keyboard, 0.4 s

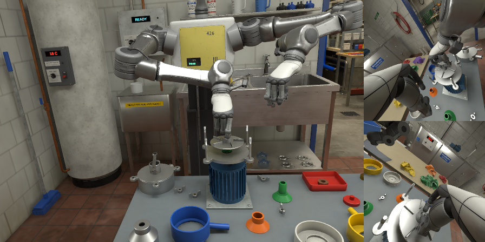R 129 360 854, 0 100 0, -13 0 -99, 4, tips 17 37 122, 19 65 123, 7 49 68, -11 46 60. L 296 261 857, 0 100 1, 77 0 63, 9, tips 17 -33 122, 18 -69 124, 7 -47 80, -11 -43 72. Base. Camera 602, -2 32 95, 100 7 0

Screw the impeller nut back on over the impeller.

R> s1 i1 q45 z3 thumb 0 -1 0 index -1 1 0 middle 0 0 1 L> a1
